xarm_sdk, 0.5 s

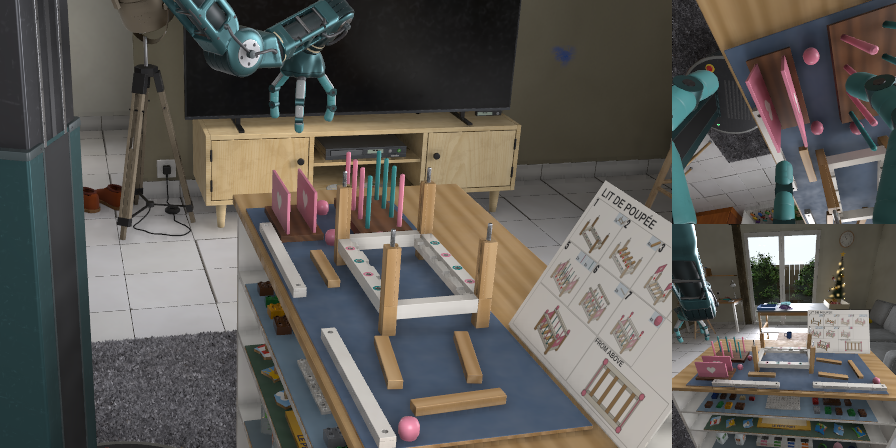R 307 412 229, 0 0 -100, 91 -41 0, 114, tips 0 -67 153, 56 32 153, -56 32 153. Base. Camera 638 -1628 795, -11 92 -36, 99 14 4
arm.set_servo_cartesian([307.1, 412.5, 228.8, -179.8, 0.0, 65.7])
arm.set_gripper_position(655)
arm.move_thumb(0.0, -67.4, 152.9)
arm.move_index(55.6, 32.1, 152.9)
arm.move_middle(-55.6, 32.1, 152.9)
base.move(0.0, 0.0, 0.0)

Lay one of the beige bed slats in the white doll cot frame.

arm.set_servo_cartesian([406.9, 371.5, 251.0, -179.8, 0.1, 39.8])
arm.set_gripper_position(451)
arm.move_thumb(0.0, -52.9, 152.9)
arm.move_index(37.4, 21.4, 152.9)
arm.move_middle(-37.4, 21.4, 152.9)
